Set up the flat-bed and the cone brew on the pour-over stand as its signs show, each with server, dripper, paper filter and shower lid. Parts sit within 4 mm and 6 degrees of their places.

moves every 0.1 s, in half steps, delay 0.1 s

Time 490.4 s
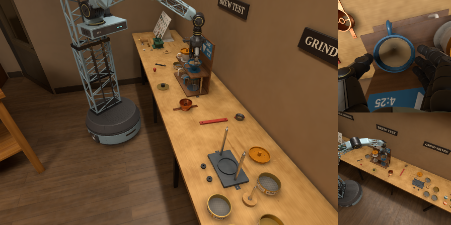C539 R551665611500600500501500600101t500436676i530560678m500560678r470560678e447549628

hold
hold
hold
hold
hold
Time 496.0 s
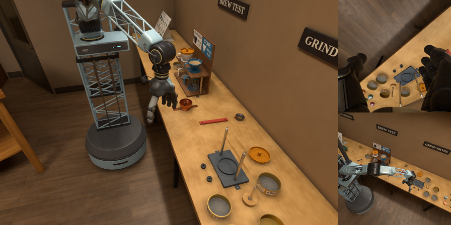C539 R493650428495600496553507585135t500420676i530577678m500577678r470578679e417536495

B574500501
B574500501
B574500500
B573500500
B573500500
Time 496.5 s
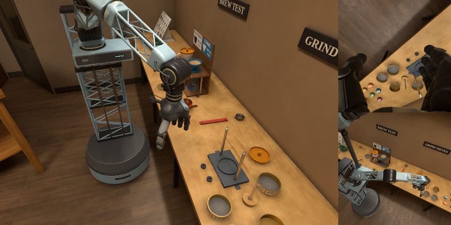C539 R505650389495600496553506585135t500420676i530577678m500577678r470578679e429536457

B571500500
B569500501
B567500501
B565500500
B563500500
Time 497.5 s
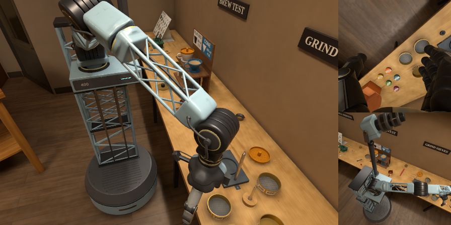C539 R526650323495600496553506585135t500420676i530577678m500577678r470578679e450536392

B540500500
B536500500
B531500500
B526500500
B521500500
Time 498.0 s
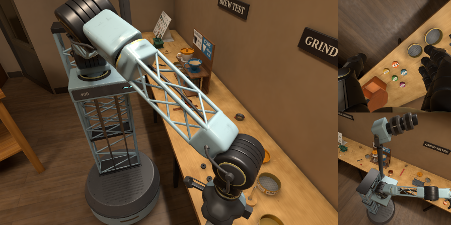C539 R532650304495600496553506585135t500420676i530577678m500577678r470578679e455536374

B516500500
B510500500
B505500500
B501500503
B500500510
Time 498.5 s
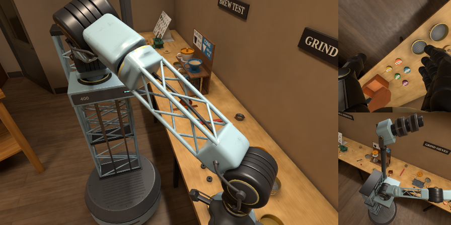C539 R534650299495600496553506585135t500420676i530577678m500577678r470578679e457536370

B500500521
R502500502 B500500532
R502500504 B500500542
R502498504 B500500551
B500500558
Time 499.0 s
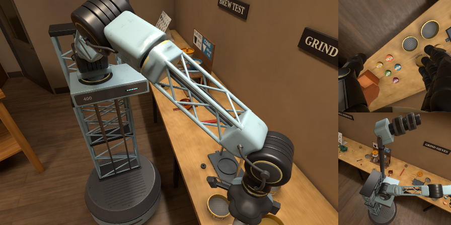C539 R554650314495600495543506590135t500420676i530577678m500577678r470578679e472536377

R502500502 B500500564
B500500569
B500500572
B500500574
B500500574
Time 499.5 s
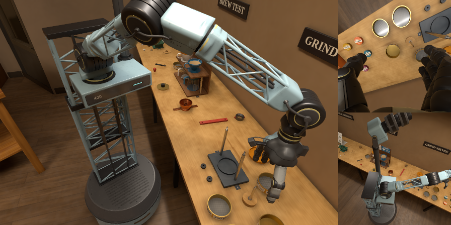C539 R592650357496600494519506598135t500420676i530577678m500577678r470578679e497536398

B500500572
B500500569
B500500565
B500500559
B500500552
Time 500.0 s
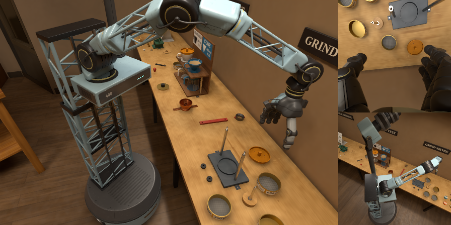C539 R619650410498600493492507599135t500420676i530577678m500577678r470578679e516536424

B500500544
B500500534
R498500496 B500500524
B500500513
R499498494
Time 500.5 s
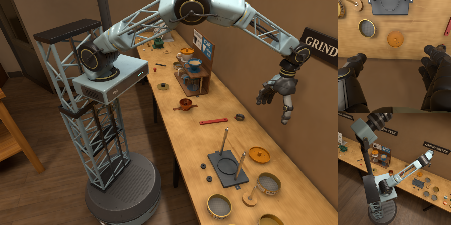C539 R626650439499600493479507598135t500420676i530577678m500577678r470578679e522535437

hold
R500500498
hold
hold
hold
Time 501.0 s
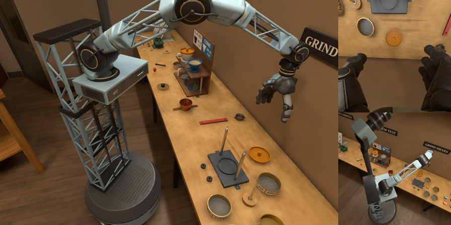C539 R626650439499600493479507597135t500420676i530577678m500577678r470578679e521536436

R502524498502504500500
R503552494504508499500
R505590489506510499500
R504616487506514499500
R504632487506514499500
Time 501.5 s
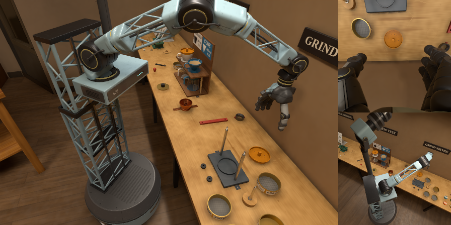C539 R627668437499600497487503599135t500420676i530577678m500577678r470578679e526546434

R507634489504514498500
R504632487504514498500
R505626489502512498500
R505600491500510498500
R503566496500506498500
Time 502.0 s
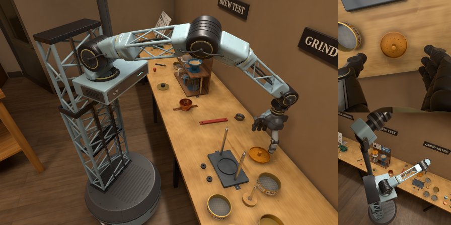C539 R629702434499600500499500600135t500420676i530577678m500577678r470578679e534569432

R500530498
hold
R500500500500500498500
hold
hold
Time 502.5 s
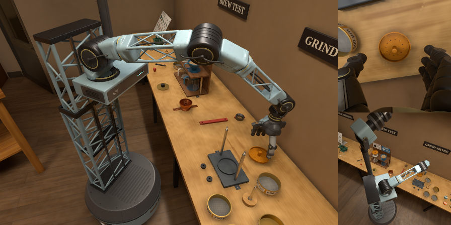C539 R629706434500600500500500600135t500420676i530577678m500577678r470578679e534571432

hold
hold
R500516500
R502534500
R504558499
R504570499
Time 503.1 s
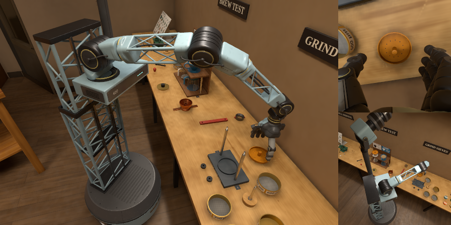C539 R630713434500600500500500600135t500420676i530577678m500577678r470578679e536577432

R502570500
R502558500t500502500i500499500m500499500
R500540500t500506500i500496500m500496500r500496500
R500524500t500509500i500492500m500493500r500493500
R498510500t500511500i500490500m500490500r500490500
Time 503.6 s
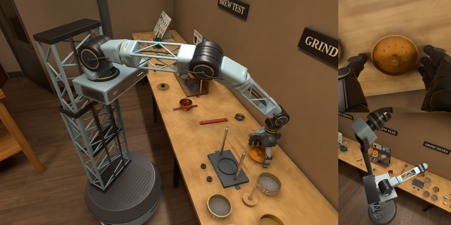C539 R630727434500600500500500600126t500425676i530573678m500574678r470574679e538589434

Ri500489500m500489500r500489500
Rt500506500i500489500m500489500r500489500
R500500500t500505500i500489500m500489500r500489500
Rt500493500i500489500m500502500r500489500
Ri500489500r500489500
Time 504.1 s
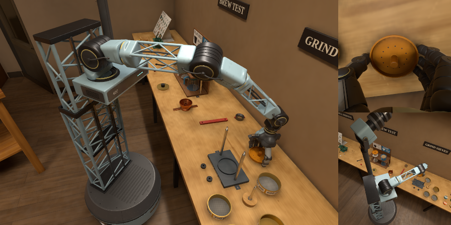C539 R630727434500600500500500600112t500430676i530557678m500564678r470558678e538589434

Rt500499500i500501500m500499500r500501500
Rt500510500i500502500m500496500r500503500
Rt500517501i500501500m500493500r500502500
R500498500t500517501i500497500m500493501r500495500
R500486500t500513501i500494500r500493500
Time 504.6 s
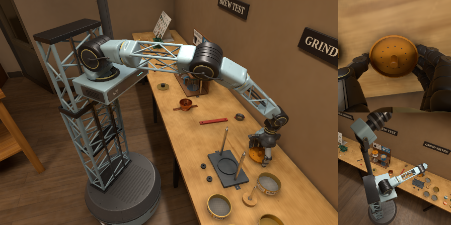C539 R630727434500600500500500600109t500432676i530557678m500564678r470558678e538589434

R500470500t500514500i500491499m500489500r500490499
R500448500
R500436500500502500500
R500444498
R500462498
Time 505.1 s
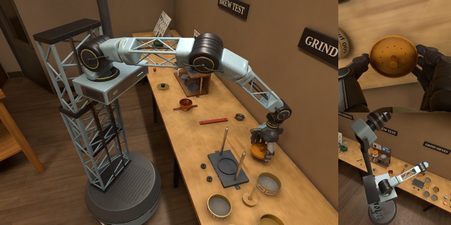C539 R630715434500600500500500600109t500431676i530555678m500562678r470556678e536578433

R500482500
R500494500
hold
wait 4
R500498498
hold
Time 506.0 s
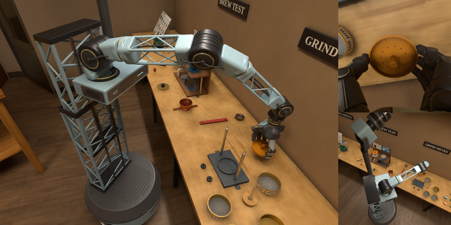C539 R630712434500600500501500600109t500431676i530555678m500562678r470556678e536577433

hold
hold
R490494517
R477486541
R463474569t500516501i500494500m500492500r500493500
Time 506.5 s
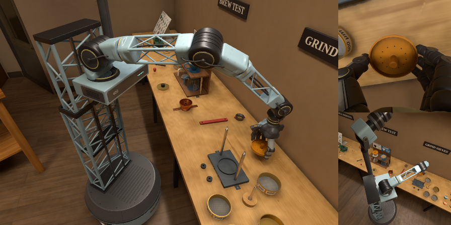C539 R628711438500600500501500600109t500431676i530555678m500562678r470556678e536573434

R452466593e492430529
R447460604e491426538
R443460606
R443460606
R443460606
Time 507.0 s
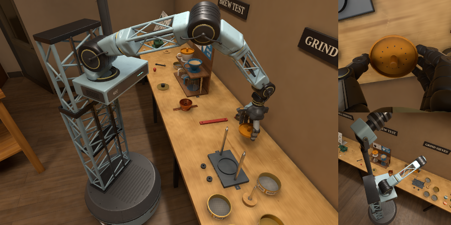C539 R614701466501600500500500600109t500431676i530555678m500563678r470556678e533552446

R443458606
R441456606
R441456604
R443456604
R443456602
